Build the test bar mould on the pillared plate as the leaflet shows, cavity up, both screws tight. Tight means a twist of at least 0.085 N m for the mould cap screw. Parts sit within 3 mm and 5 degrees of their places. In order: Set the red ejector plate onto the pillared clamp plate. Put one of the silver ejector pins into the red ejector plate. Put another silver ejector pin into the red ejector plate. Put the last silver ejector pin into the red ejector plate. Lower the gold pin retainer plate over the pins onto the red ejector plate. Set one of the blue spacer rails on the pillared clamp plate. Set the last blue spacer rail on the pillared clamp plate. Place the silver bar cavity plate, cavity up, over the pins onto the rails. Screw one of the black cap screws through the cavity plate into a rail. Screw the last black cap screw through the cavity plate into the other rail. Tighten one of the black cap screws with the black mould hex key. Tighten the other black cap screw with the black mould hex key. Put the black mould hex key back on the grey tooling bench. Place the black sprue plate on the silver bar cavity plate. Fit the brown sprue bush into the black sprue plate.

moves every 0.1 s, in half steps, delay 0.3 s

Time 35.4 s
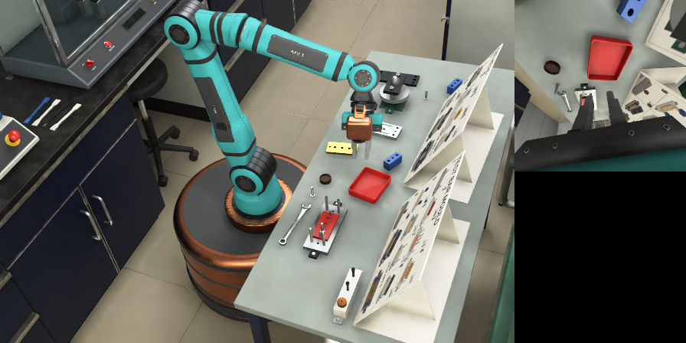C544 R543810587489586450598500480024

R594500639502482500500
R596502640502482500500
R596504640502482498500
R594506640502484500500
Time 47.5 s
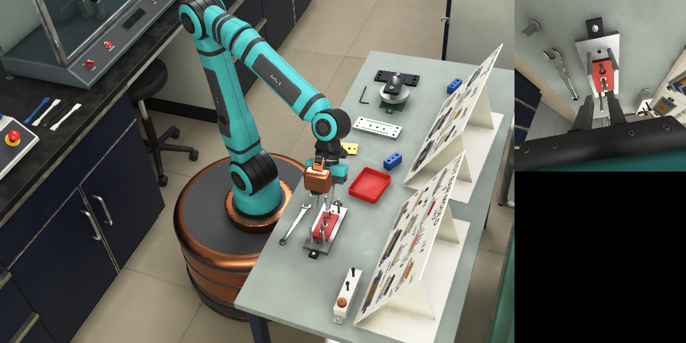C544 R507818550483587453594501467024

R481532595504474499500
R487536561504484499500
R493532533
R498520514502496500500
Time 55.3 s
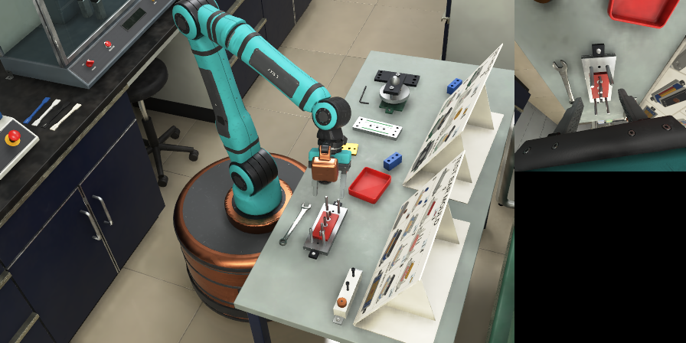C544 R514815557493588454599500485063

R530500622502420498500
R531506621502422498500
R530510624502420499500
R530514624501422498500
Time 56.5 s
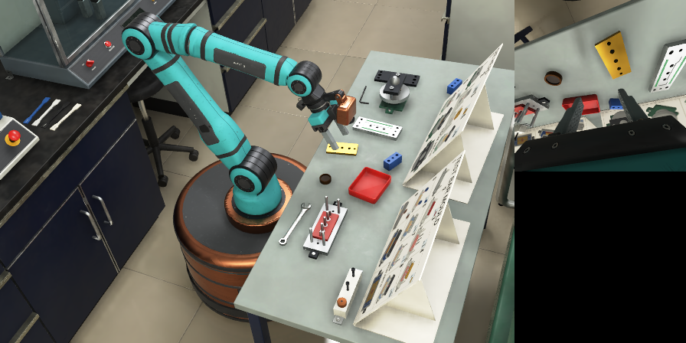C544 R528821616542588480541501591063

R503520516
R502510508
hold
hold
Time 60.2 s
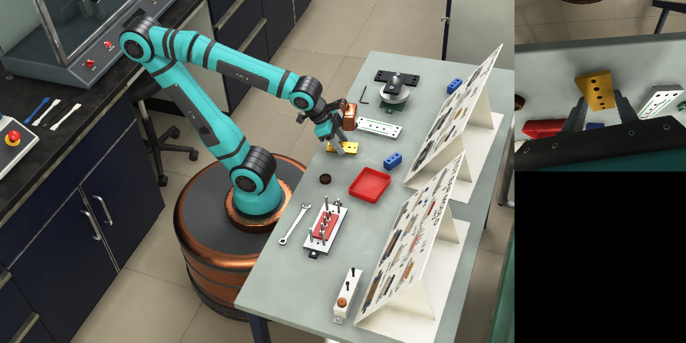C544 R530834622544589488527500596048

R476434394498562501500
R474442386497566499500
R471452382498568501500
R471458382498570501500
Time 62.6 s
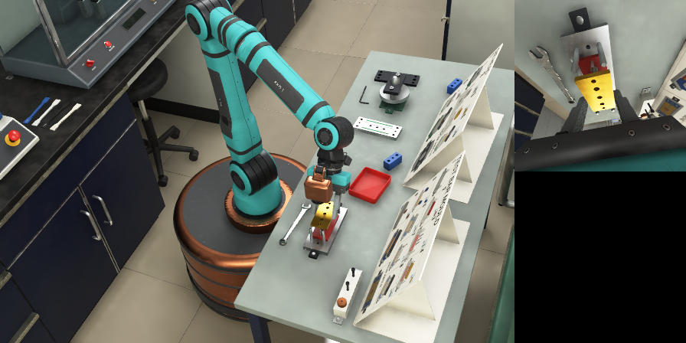C544 R509822540481589458591500458048

hold
R499496503
hold
R498496505
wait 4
R499500498
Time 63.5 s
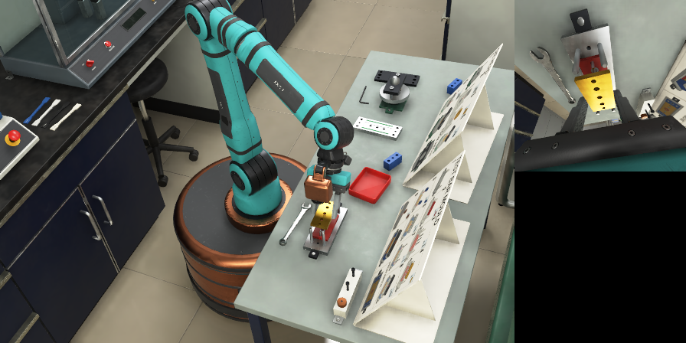C544 R509822540481589458591500458048

R499502498
R499506498
R500510500
R498514501
R499516503
R499520503
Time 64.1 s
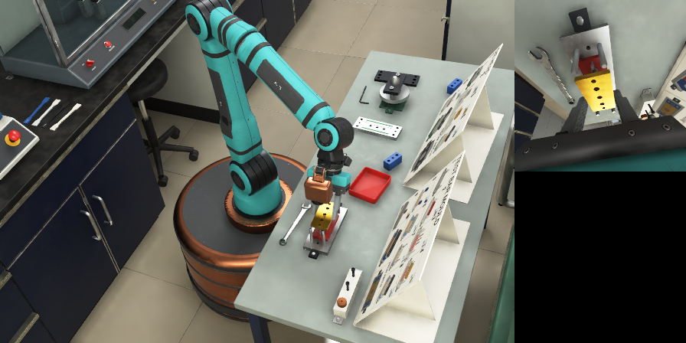C544 R509823540481589458591500458048

R499522503
R498526501
R498526501
R499522503
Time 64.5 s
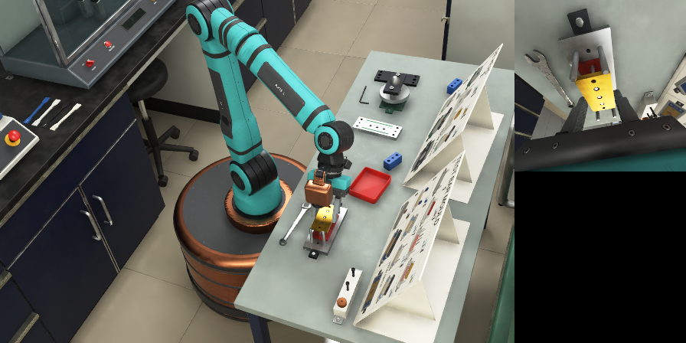C544 R509827540481589458591500458048

R501514502
hold
hold
hold
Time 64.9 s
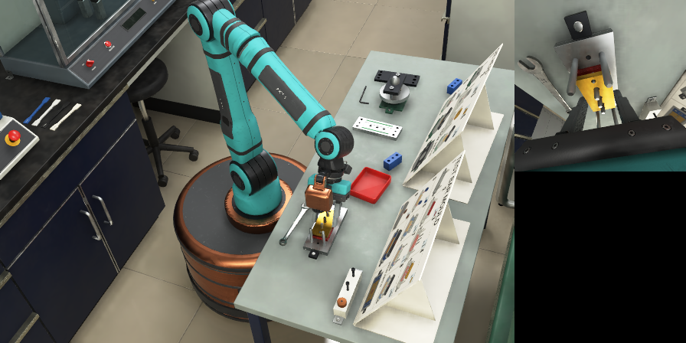C544 R508831540481589458591500458048

R498498501500500500510
R498498501500500500509
hold
hold
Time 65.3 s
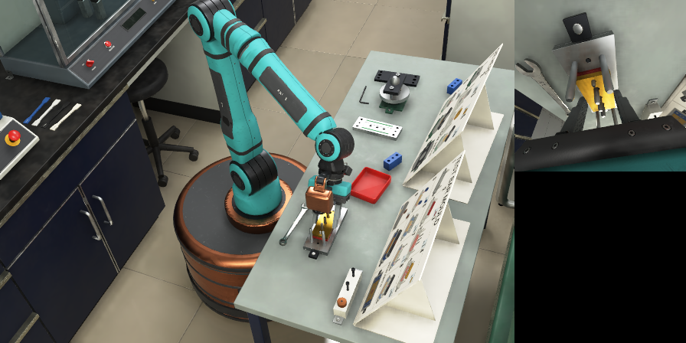C544 R509832540481589458591500458048

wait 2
R499484503
R503468505
R517442523498496501500
R536428545498490501500
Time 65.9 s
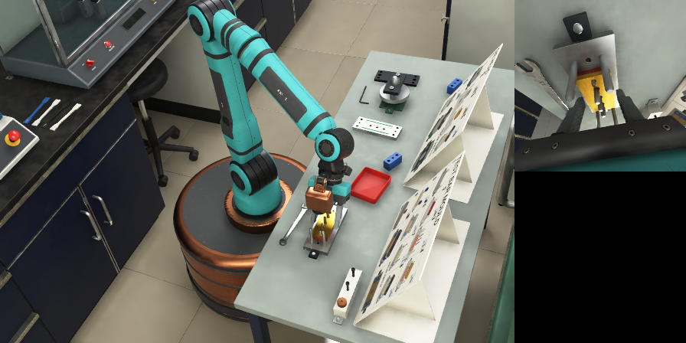C544 R509832540481589458591500458057

R562424573498482501500
R581430596498476501514
R597444612500472500500
R601454621500470500500
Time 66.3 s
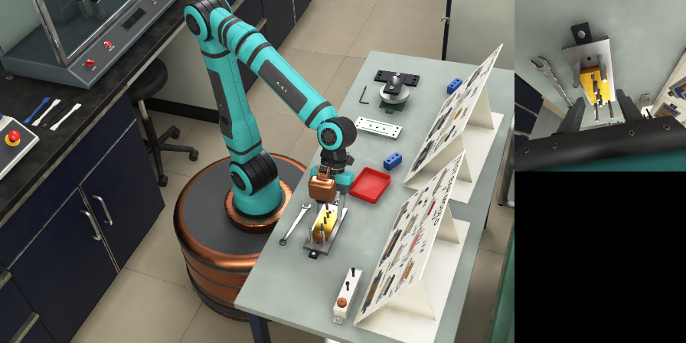C544 R513821546482588456593500463057

R605466624500468500500
R607472626500468500500
R609478627500468500500
R608482627500470500500
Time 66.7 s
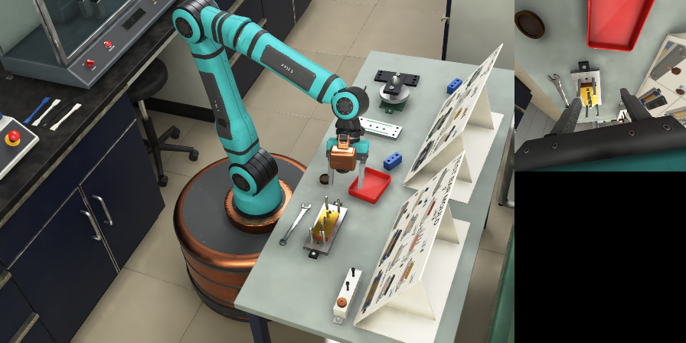C544 R530813564489588453598501478071

R608486627500468500500
R608488627500468498500
R610492629500468498500
R610494630500468498500
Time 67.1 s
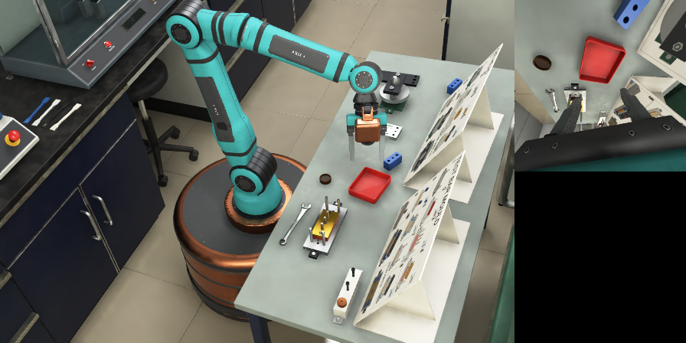C544 R548810584497587451600501495071

R610498629500468498500
R609498628500468498500
R608502630500468498500
R609502629500468500500
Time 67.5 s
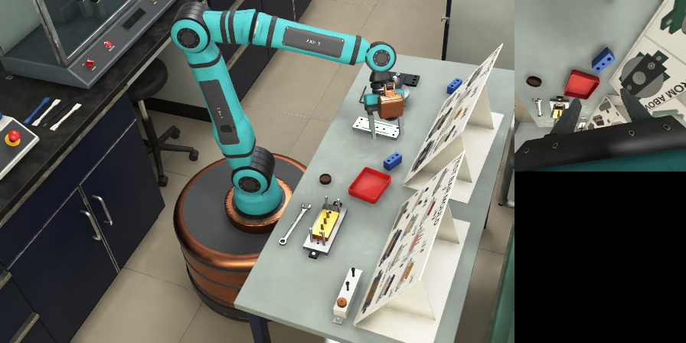C544 R566809605506587450599501514071

R610506630500468500500
R610506630501468498500
R609510630501468498500
R607512630501468498500
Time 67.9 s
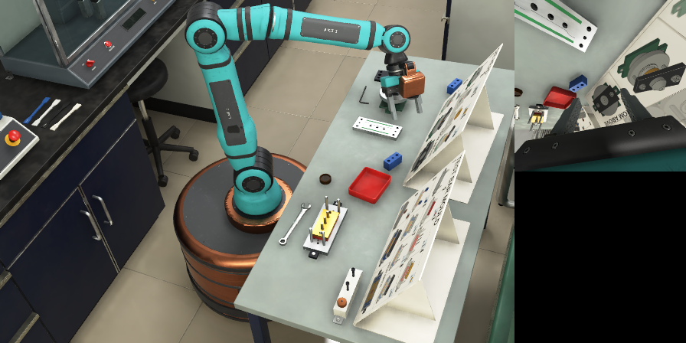C544 R583809626515586451595501531071

R608516629501468498500
R609518630501468498500
R608520628501468498500
R607526629501470498500
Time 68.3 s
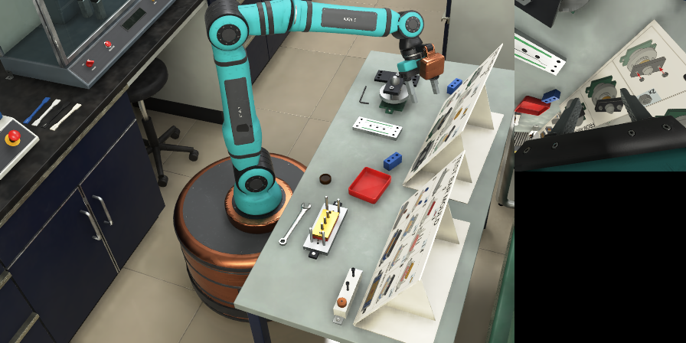C544 R601811647523586454588501547071

R603532623501470498500
R596538616501472498500
R582542597500476497500
R563544577500480497500
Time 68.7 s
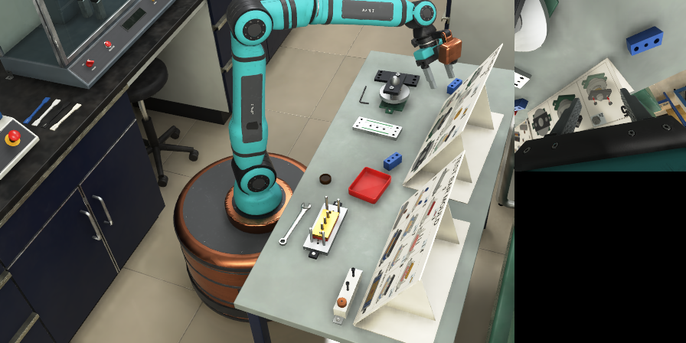C544 R619815668531586459579501562071

R541542550
R522532529501492499500
R510520513
hold
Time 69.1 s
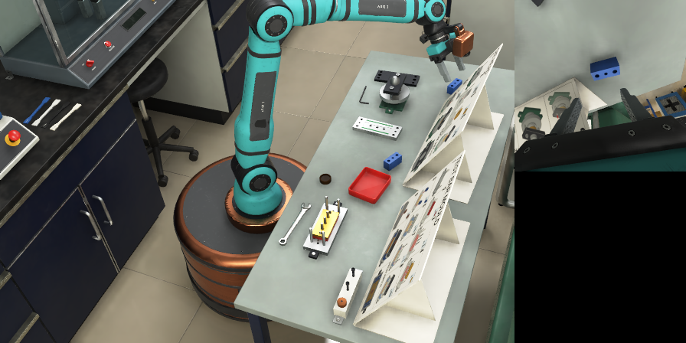C544 R631822682536585462571501571071

hold
hold
R497498500
hold
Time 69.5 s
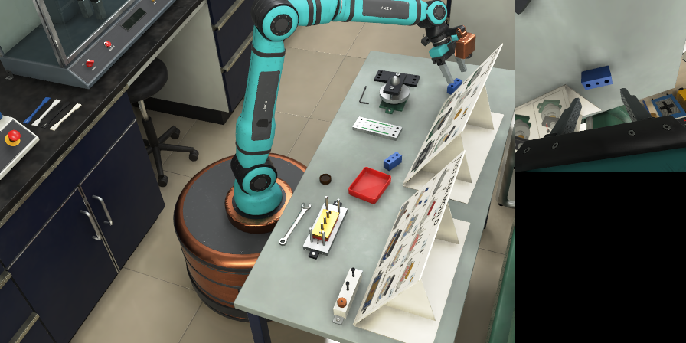C544 R632825684537585463570500572071

hold
hold
hold
hold
R497496497
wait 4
R497504500
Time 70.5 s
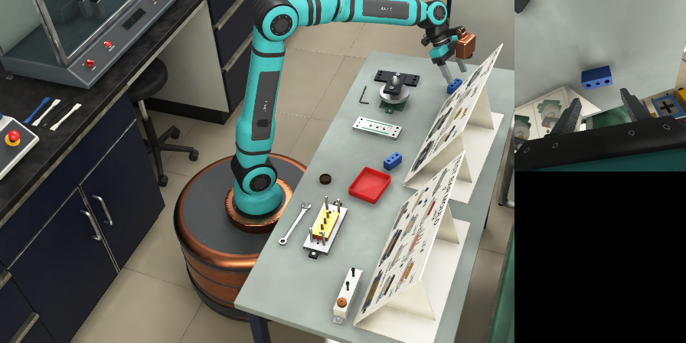C544 R632825683537585464570500572071

R496514501
R493526501
R493532501500498500500
R494536500
R497534500
R497526500
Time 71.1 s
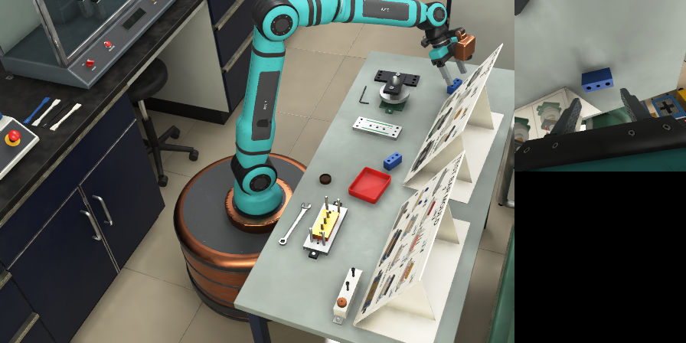C544 R632828684537585464570500572071

R497516500
hold
hold
hold
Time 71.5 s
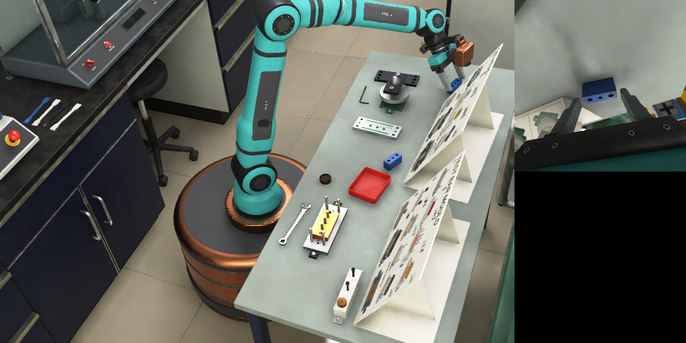C544 R632833684537585464569501572071

R497498500499500499470
hold
hold
hold
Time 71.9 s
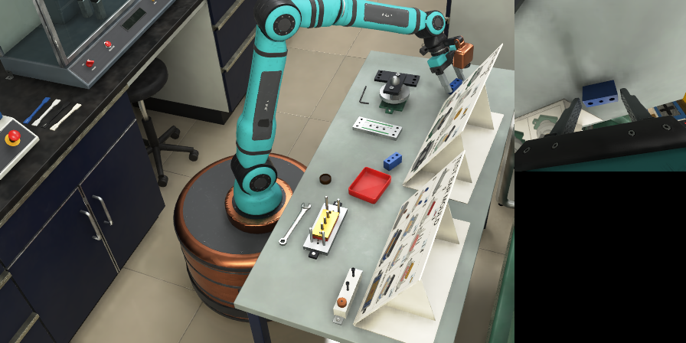C544 R632834684537585464569500572067

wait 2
R497484500
R494468494500502500500
R476450475500508500500
R456438451501514499500
R429434421500520500500
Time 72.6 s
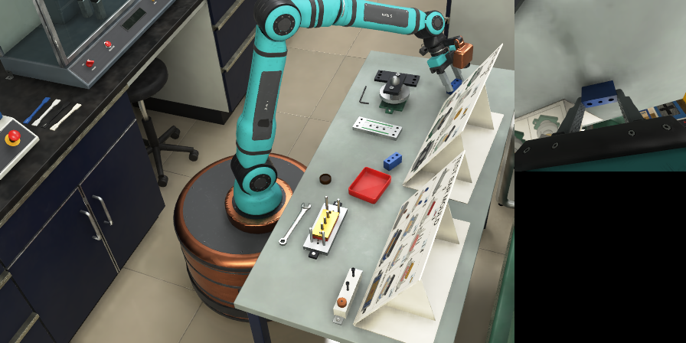C544 R631833684538585463569501572056

R410436401500526500500
R398444387500530500500
R393452382500534500500
R392458379500534500500
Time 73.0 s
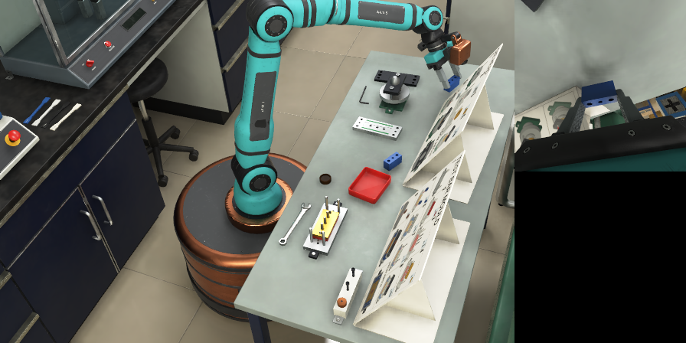C544 R624824675535585461575500567056

R388464378499534502500
R388466378499534502500
R388470378499534502500
R388472377497534501500
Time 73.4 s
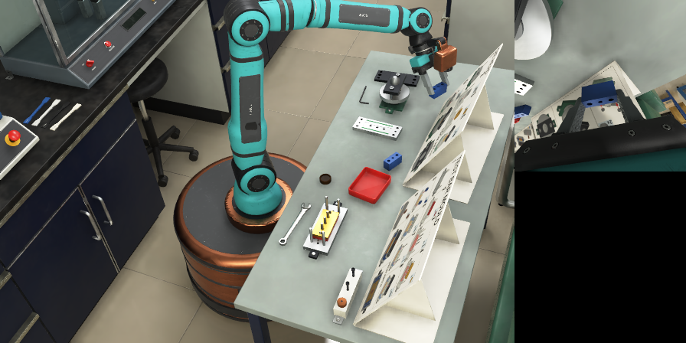C544 R607817656528585456585499552056

R387474376497534501500
R386476377497534501500
R386476378500534500500
R386480379500534500500
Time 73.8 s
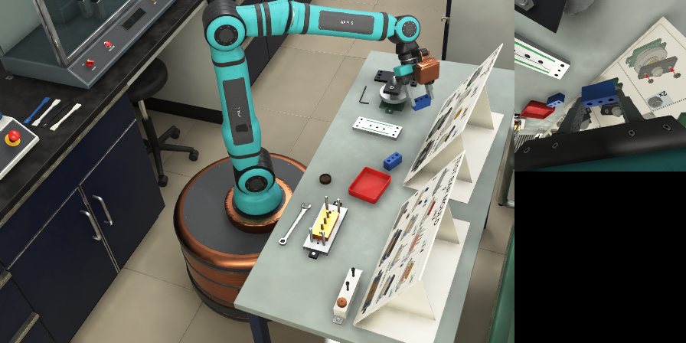C544 R589812636518585451594500535056

R386482378498534500500
R387484378498534502500
R386484378498534502500
R387486379498534502500
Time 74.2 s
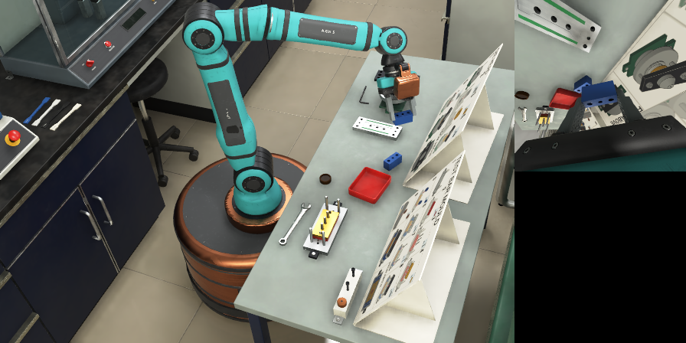C544 R571809616509586449599500517056

R388488378498534500500
R386492378498536500500
R386496379498536500500
R386500378498534502500
